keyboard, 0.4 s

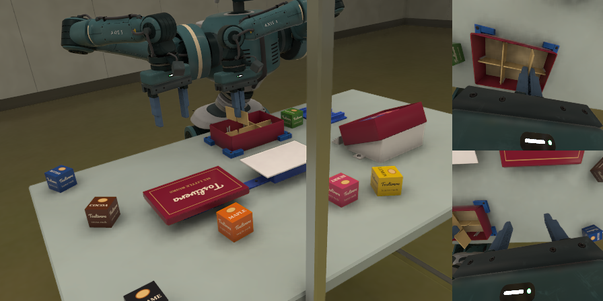R -157 312 894, 0 100 0, -74 0 -68, 66. L 8 369 1049, 4 100 -8, -86 0 -52, 2. Base. Camera 469, -3 42 91, 100 8 0

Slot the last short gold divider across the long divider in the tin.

L> f8 w2
